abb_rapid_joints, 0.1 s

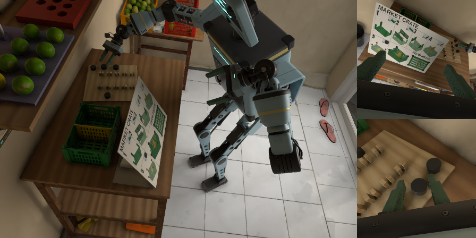R joints 75 72 -73 68 -31 33 -80, 587 -530 52, 71 41 -57, 51 -86 0, 43. L joints 104 60 -22 141 96 -94 -120, 366 209 443, 66 -45 -61, -42 -89 20, 110. Torso joints 434. Base. Camera 847 789 1145, -34 -54 -77, -90 43 10
T_ROB_R: MoveAbsJ [74.7,72.1,-73.3,67.8,-31.0,33.0,-79.9], vmax, fine, tool0;
T_ROB_R: g_MoveTo 42.9;
T_ROB_L: MoveAbsJ [103.6,59.5,-21.9,141.1,95.8,-94.1,-120.4], vmax, fine, tool0;
T_ROB_L: g_MoveTo 110.0;
Set_torso [433.8];
Set_base [0.0,0.0,0.0];

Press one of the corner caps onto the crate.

T_ROB_R: MoveAbsJ [72.9,69.5,-72.3,64.7,-29.9,32.9,-82.4], vmax, fine, tool0;
